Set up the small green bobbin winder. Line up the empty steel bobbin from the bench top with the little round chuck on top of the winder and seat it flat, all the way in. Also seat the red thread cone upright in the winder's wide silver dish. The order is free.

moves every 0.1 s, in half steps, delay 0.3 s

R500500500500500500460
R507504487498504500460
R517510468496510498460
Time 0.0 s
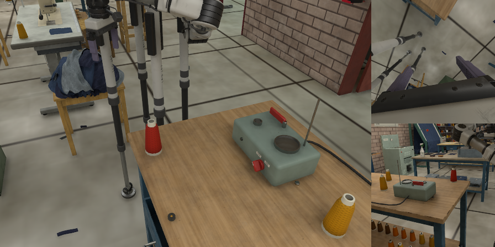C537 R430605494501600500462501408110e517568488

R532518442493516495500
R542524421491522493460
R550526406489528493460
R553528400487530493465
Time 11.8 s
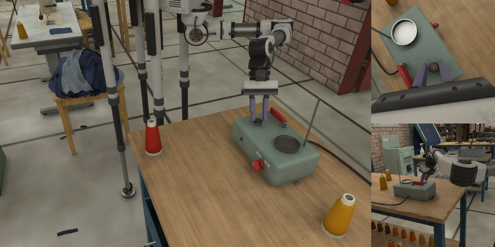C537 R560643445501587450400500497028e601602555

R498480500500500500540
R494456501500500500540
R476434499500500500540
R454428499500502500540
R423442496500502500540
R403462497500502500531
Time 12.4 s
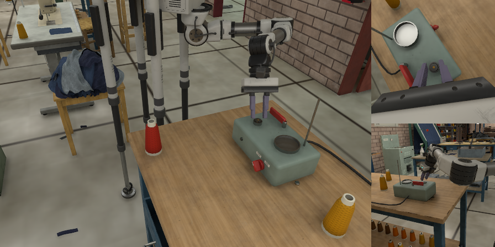C537 R560637445501587450400500497029e601598554

R391484496
R389496498500502500500e474478432
R387504498500504500500
R387504496
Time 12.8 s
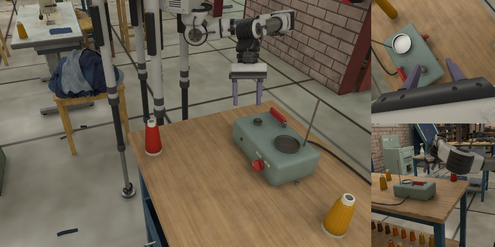C537 R543626445501587450400500499072e597589544

R387504496
R389504498500502500500
R389504498500504502500
R389504496
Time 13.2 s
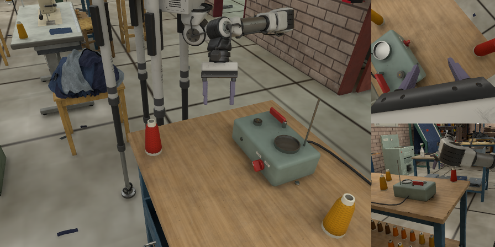C537 R520627445500587450400500500072e589584529

R387504496e433484421
R389504498500502500500e427488424
R395504498
R405504498500502500500
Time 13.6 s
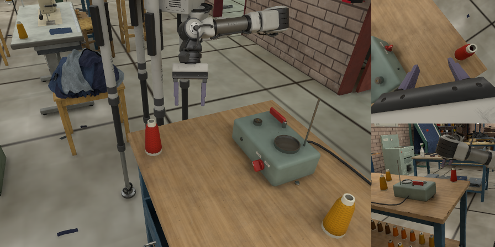C537 R497628444499587450400500502072e577580513

R427502498500502500500
R452502499
R476500501
hold
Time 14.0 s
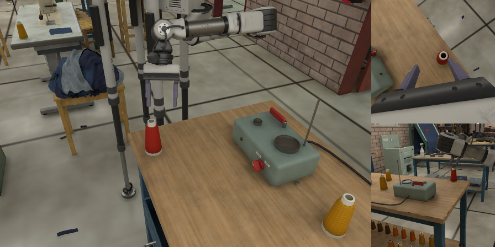C537 R477629444499587450400501503072e563577500

R500500500
hold
hold
R500500500
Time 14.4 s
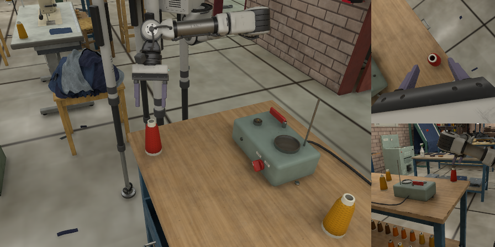C537 R472629444499587450400500503072e560577499

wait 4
R501518494
R503536488
R504554479
R504564477
R501566476
R500560478
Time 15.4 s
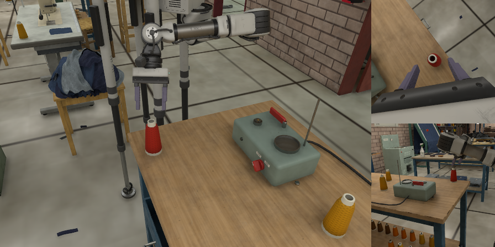C537 R472633442499587450400500503072e560580498

R498546482
R499532488
R501516492
hold
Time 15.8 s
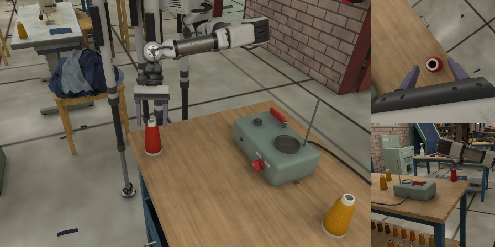C537 R473646438499587450400500503072e559586495

R500500500
hold
R500500500500500500460
R500500500500500500460
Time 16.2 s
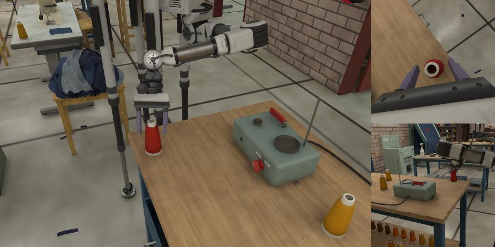C537 R473649436499587450400500503072e559587494

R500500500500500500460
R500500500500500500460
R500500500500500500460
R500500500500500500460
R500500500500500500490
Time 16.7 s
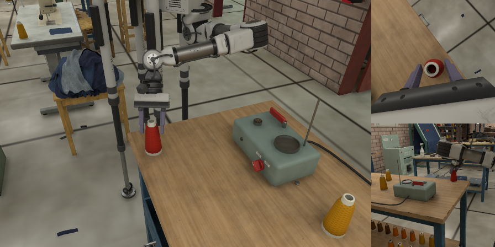C537 R473649436499587450400500503044e559587494

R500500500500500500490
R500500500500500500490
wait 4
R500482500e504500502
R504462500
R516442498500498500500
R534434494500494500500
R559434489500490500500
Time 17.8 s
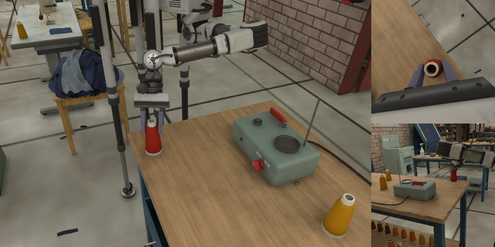C537 R473647436499587450400500503043e559587495

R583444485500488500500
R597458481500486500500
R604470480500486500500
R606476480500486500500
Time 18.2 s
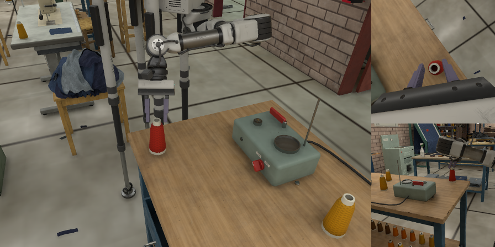C537 R479636435500587450400500500044e563582499

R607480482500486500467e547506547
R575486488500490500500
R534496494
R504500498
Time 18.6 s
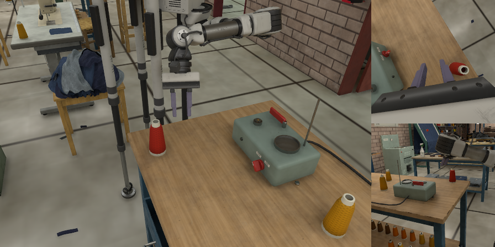C537 R503628431505587450401500489033e576580512

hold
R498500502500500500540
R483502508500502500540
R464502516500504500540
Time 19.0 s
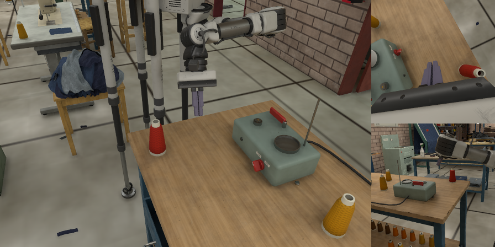C537 R509627429507587451401500486000e578580513

R440504525500508500540
R425504530500510500540
R413506536500512500540
R409506536500512500527
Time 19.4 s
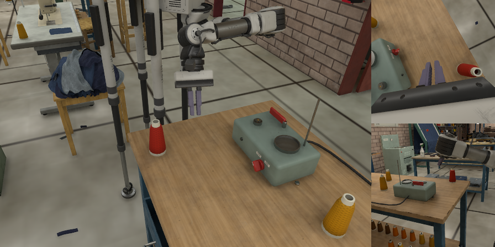C537 R505627431506587450401500488023e576579511

R413506536500512500500
R423506533500510500500
R442504524500508500500e469504473
R462502516e477518474
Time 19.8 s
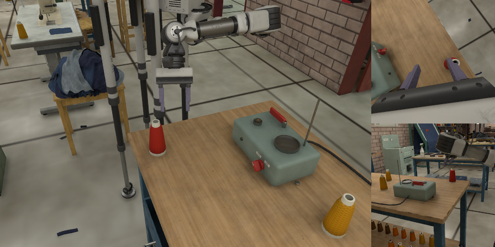C537 R487628439502587450400500496072e568577505

R481502508e490520483
hold
hold
hold
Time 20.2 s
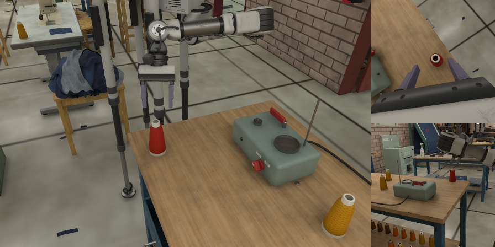C537 R477629443500587450400500500072e563579500

R500500500
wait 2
R499516494
R501534488
R500554480
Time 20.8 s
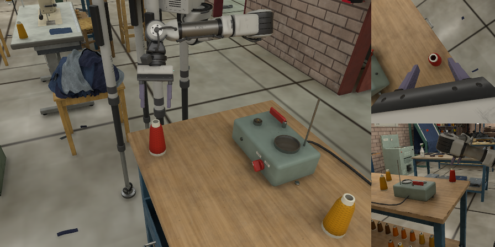C537 R476629444500587450400500500072e563579500

R499564476
R501566476
R502560478
R500546482
